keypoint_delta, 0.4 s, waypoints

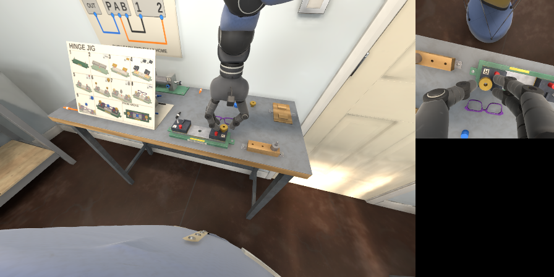R 61 340 373, 0 100 -1, -99 0 12, 32, tips 0 -28 176, 15 26 178, -15 27 178. Base. Camera 426, 0 75 66, 100 0 0

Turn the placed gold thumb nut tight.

R498500503496499540510499459t500500500i500500500m500500500 B500500500
